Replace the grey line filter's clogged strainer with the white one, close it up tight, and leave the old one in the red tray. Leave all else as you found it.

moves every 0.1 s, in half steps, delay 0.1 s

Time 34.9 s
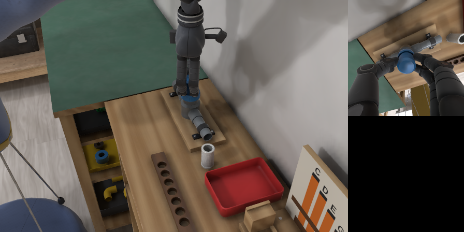C542 R504643445500600500494500400030t500473676i515526678m485525677e494509347

R499492497500402500500
R499492497500404500500e494492500
R499492497501404498500e495496496
R499490497501404498500e494492498
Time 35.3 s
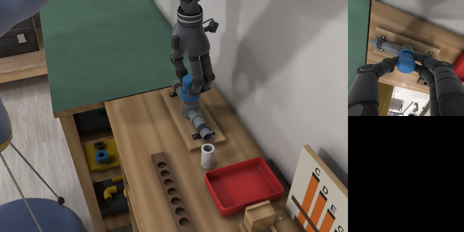C542 R504643445500600500563500422030t500472676i515526678m485525678e493507348

R498490499500404500500e493488502
R496494501500408500500e494490504
R497494501500424500500
R497494501500446500500
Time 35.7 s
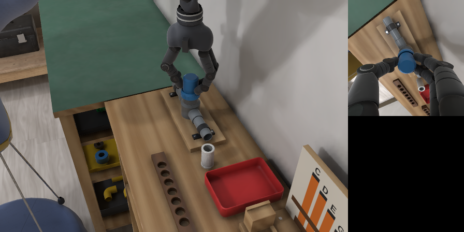C542 R504642445500600500598500481030t500473676i515526678m485525678e491504349

R498496499500472500500
hold
hold
hold
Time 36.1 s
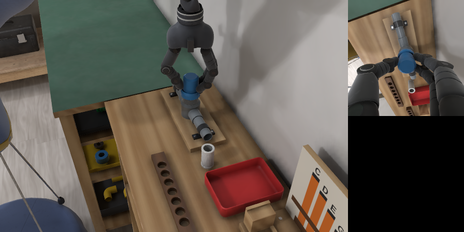C542 R504642444500600500600500500030t500473676i515526678m485525678e490502349

hold
hold
R495496502
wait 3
R497480501
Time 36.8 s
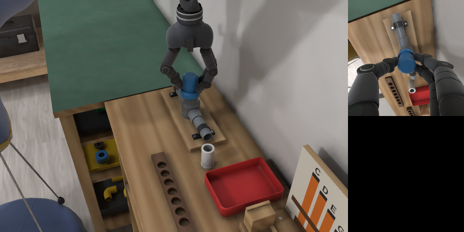C542 R504641445500600500600500499030t500473676i515526678m485525678e490502349

R497464501
R496454501500504500500e487492483
R496452501500514500500
R496456499500544500500
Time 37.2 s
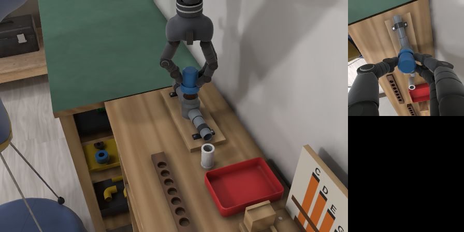C542 R504636445500600500600500498030t500473676i515526678m485525678e488500347

R492460497498574499500e496504482
R482472496498588499500e508522475
R473488493500588500500e510524476
R470496490499586502500e505516480
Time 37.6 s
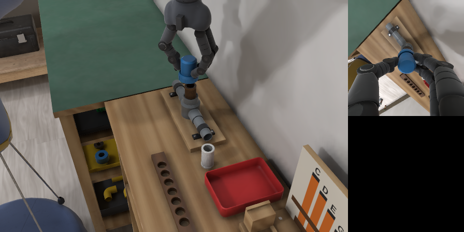C542 R502628444501600500588499452030t500473676i515526678m485525678e486500343

R465496490499588502500e502514482
R463496490500590500500e500514481
R463498490500588500500e500512481
R465498490500588500500e501512484
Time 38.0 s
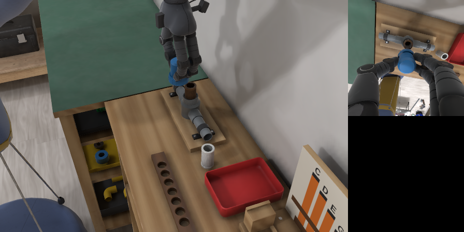C542 R495627442500600500539500408030t500473676i515526678m485525678e486503339

R468498489499588502500e501512484
R466498488499588502500e500510483
R467498491500588500500e501510485
R469500491500588500500e502512488
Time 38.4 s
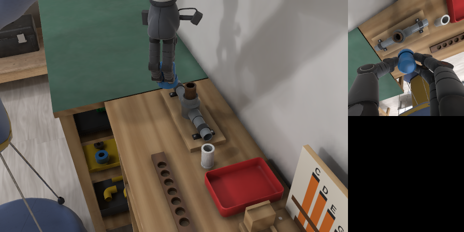C542 R489628439500600500474500403030t500473676i515526678m485525678e486504336

R473506493499588502500e504514489
R477514492499586502500e507516492
R481522493499588502500e510518495
R486530497500590500500e516522501
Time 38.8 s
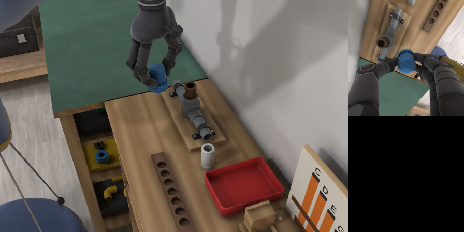C542 R483630437500600500420500440030t500473676i515526678m485525678e486506335

R490536499500590500500e520526505
R494542500500592500500e521528505
R496546499500592500500e523530508
R496546499500592500500e525530508
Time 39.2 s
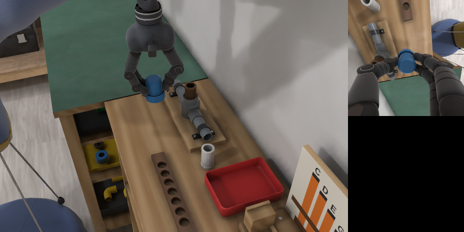C542 R481638437500600500400500505030t500473676i515526678m485525678e490510337

R497544501500592500500e525530508
R497546501500592500500e523532508
R497548501500592500500e523534508
R496540501500582500500e521530507
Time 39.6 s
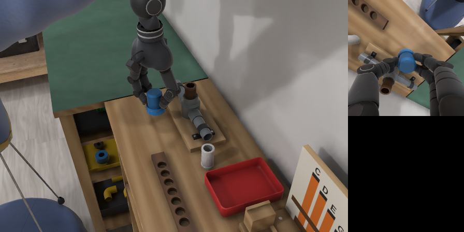C542 R481649436500600499426501567030t500473676i515526678m485525678e495515341

R496528499500560500500
R496516499501538498500
R498506499
R497498501
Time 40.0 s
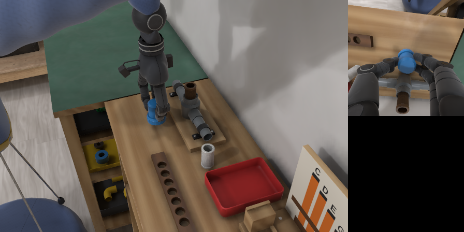C542 R481656436500600499466501594030t500473676i515526678m485525678e499519343

R497496501502500501500
hold
R497498501500500500500
R497506501
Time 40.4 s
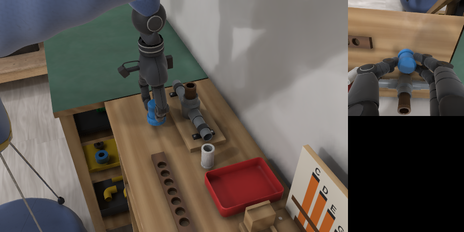C542 R481657436500600500467500594030t500473676i515526678m485525678e499519342

R497522501
R498528499
R498524499
R497512501
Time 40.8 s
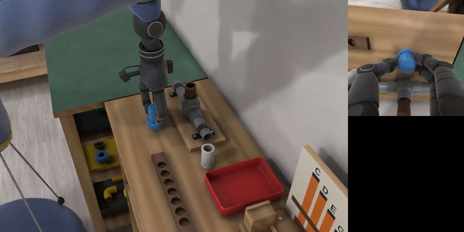C542 R481661436500600500467500594030t500473676i515526678m485525678e500521345

R496504501
hold
hold
R498498499t500511497i500491498m500492498
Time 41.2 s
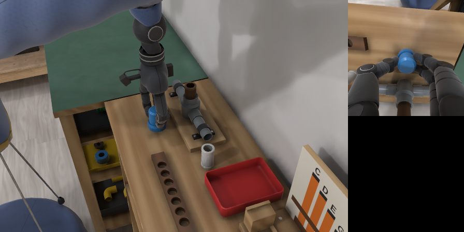C542 R481663437500600500467500594030t500473676i515526678m485525678e501522345

Rt500499500i500499500m500499500
R496496501t500498500i500501500m500501500
R496494501t500497500i500503500m500503500
R497482501t500497500i500504500m500504500
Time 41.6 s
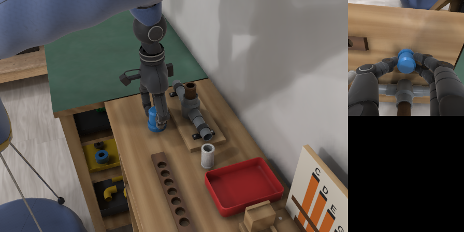C542 R481662436500600500467500594034t500470676i515527678m485526678e501522345

R497466501t500495500i500506500m500507500
R497442501e480482472
R499424502t500502500i500499500m500500499e474476466
R507412504t500503500m500498500e467466467
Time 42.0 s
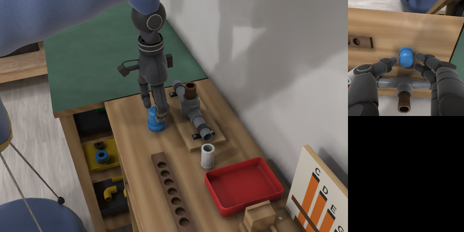C542 R481653437500600500467500594044t500466676i515533678m485533678e498519342

R521412507m500497500e467466474
R543424517e475474485
R566440523e487482500
R579464527e501492515
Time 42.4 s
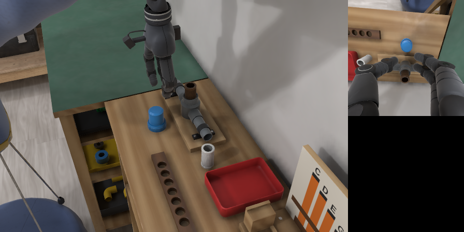C542 R488636439500600501467500594038t500469676i515530678m485530678e491511337

R579484527e511500523
R561502521
R536510512
R511508504
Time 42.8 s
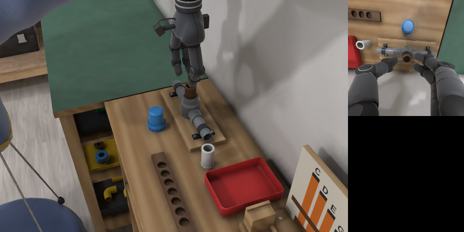C542 R504634444499600500467500594038t500469676i515529678m485529678e492510341

hold
hold
hold
R499512502t500502500i500498500m500498500
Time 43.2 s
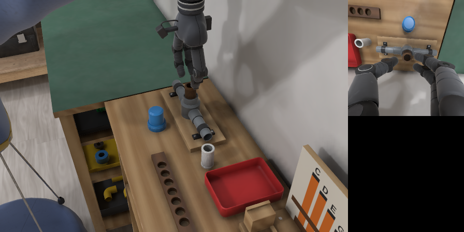C542 R504635444500600500467500594038t500469676i515529678m485529678e493510342

R499526502
R497538501
R496542501t500503499i500497499m500497499
R496538501t500500501i500499500m500499500
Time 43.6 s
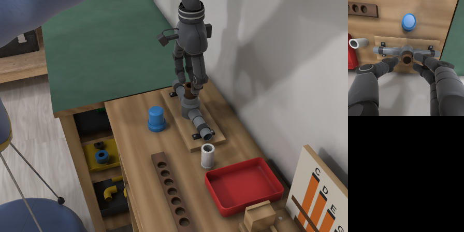C542 R505642444500600500467500594034t500471676i515528678m485528678e495512344

R497530501t500503500i500496500m500496500
R497516501t500503501i500496501
R497506501t500505500i500496500m500496500
Rt500504500i500495500m500496500
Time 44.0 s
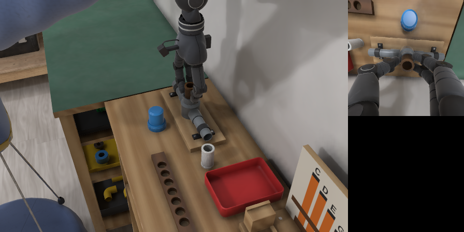C542 R505648444500600500467500594028t500474677i515524678m485524678e497515346

Rt500505500i500494500m500496500
Rt500505500m500496500
Rt500505500i500500499m500499500
R498496499t500502499i500496498m500498499
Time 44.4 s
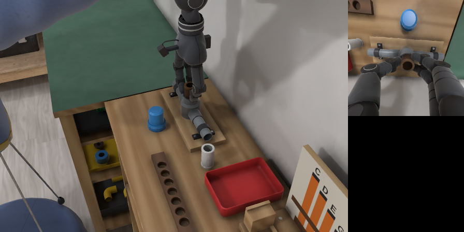C542 R505648445500600500467500594021t500478677i515522679m485522678e497515346

R498482499t500506497i500492497m500494498e499504491
R498464499t500509496i500488497m500490497
R500448494t500511496i500489497
R503444484
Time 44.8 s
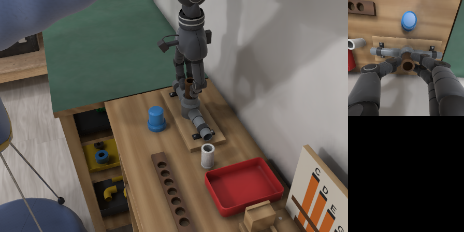C542 R505643444500600500467500594018t500479676i515520678m485520678e496514344

R517458451
R533480416e477528414
R541492398e476544399
R542498396e474546404
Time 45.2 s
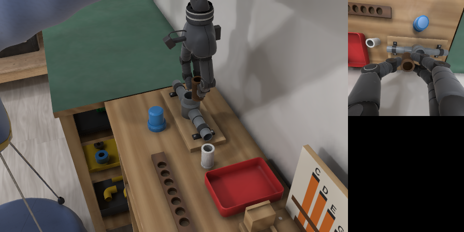C542 R510636431500600501467499594018t500480676i515520678m485520678e491514331

R540498397e470546409
R539498399e470550416
R542498396e469554417
R542498396e469558424
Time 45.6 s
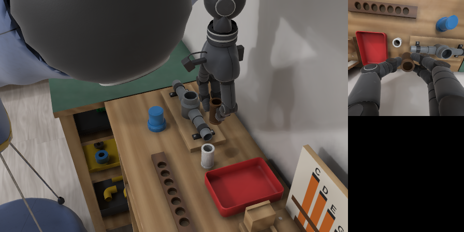C542 R520636408500600501467499594018t500480676i515520678m485520678e484525310

R540500397e471562431
R539504399e471560437
R535524411e473532457
R528548429e476496479
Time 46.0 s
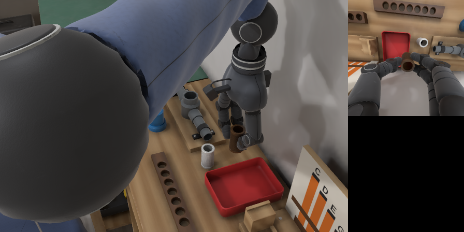C542 R529637386500600502467498594018t500480676i515520678m485520678e477538294

R516552459e486476497
R505544480e496476507
R498526493e500488506
Re500502500
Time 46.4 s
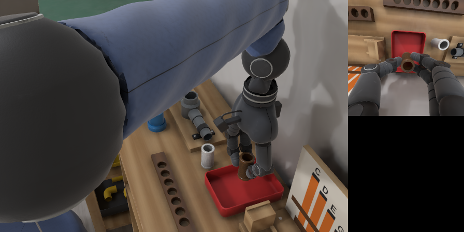C542 R533648378499600500467500594018t500480676i515520678m485520678e473535292

hold
hold
R497516501e504492508
R497536501e507482517
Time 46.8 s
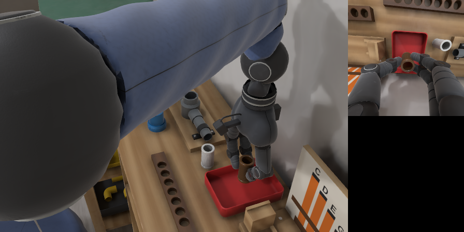C542 R533649378500600500467500594018t500480676i515520678m485520678e473535292

R497546501e511498512
R498546499
R496534499
R498520499501500498500
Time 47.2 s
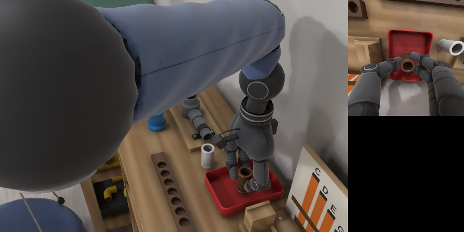C542 R533659378500600500467500594018t500480676i515520678m485520678e475533295

R497506501
hold
hold
hold
R497498501t500508497i500493498m500495498
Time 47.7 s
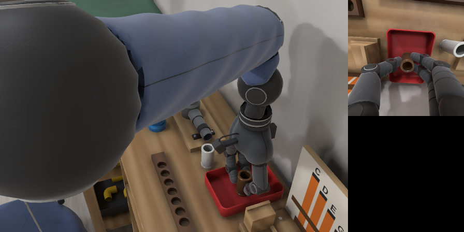C542 R533661378500600500467500594018t500480676i515520678m485520678e476535295

R497496501t500503499i500498499m500498499
Rt500499500i500501500m500501500
R497494501t500498500i500502500m500502500
R496482501t500497500i500503500m500503500
R497466501500498500500t500496500i500504500m500504500
R497452501500490500500t500492500i500508500m500508500
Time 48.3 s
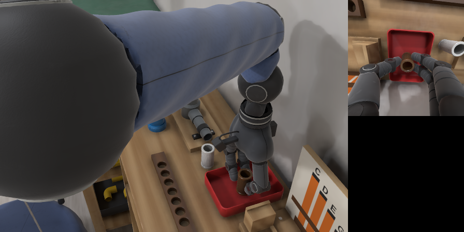C542 R533659378500600500467500594024t500477676i515523678m485523678e475534294

R496442505500478500500i500506500m500506500
R483436518500454500500
R471436535500428500500
R453458558498412499500
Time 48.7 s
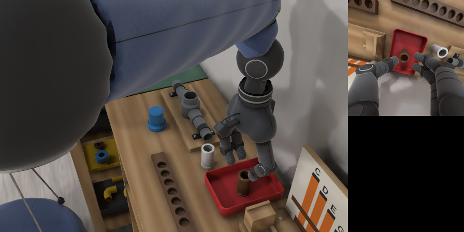C542 R530646381501600500443500582037t500469676i515529678m485529678e472528295

R440482575498408499500
R438500576499412502500
R446508566501420503500
R465518539502440501500
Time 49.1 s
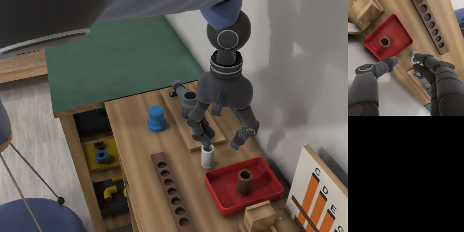C542 R519644396501600499404501529038t500469676i515529678m485529678e474516305

R484524516502464501500
R494518504502482501500
hold
R497498501502500501500
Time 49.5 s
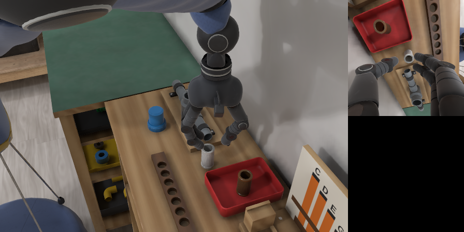C542 R516648399501600499400501504038t500469676i515529678m485529678e476514310

hold
R496500501
R492512504t500503500i500497500m500498500
R490526505t500502500i500498500
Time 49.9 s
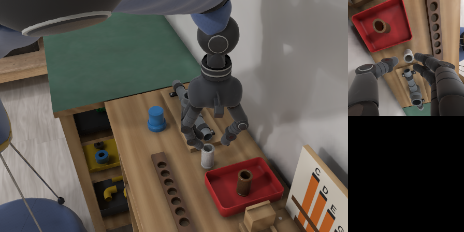C542 R515649400500600500400500505038t500469676i515529678m485529678e476515309

R492538506t500504499i500497499m500497499
R492546504t500500501i500499500m500499500
R495542502i500501500
R496532501t500503501i500497501m500498501
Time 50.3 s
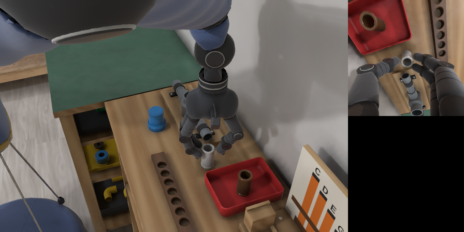C542 R514658400500600500400500505033t500472676i515527678m485527677e480518312

R496518501t500506500i500496501m500496501
R497506501i500495500
Rt500506500i500494500m500495500
Rt500506500i500494500m500494500
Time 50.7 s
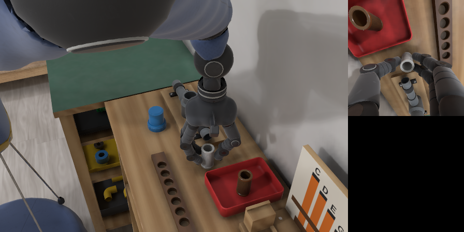C542 R514662401500600500400500505024t500477677i515523678m485524678e483520312

Rt500506500i500494500m500494500
Rt500502499i500498499m500499499
Rt500506497i500495498m500496498
Rt500510495i500492496m500493496
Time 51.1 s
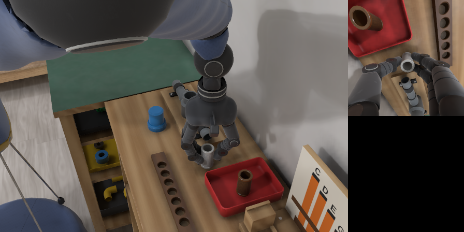C542 R514662401500600500400500505020t500479677i515521679m485521679e483520312

R498492499t500513495i500490496m500491497
R497476501500504500500
R497456501500510500500
R497426503500522500500i500490497e475484481
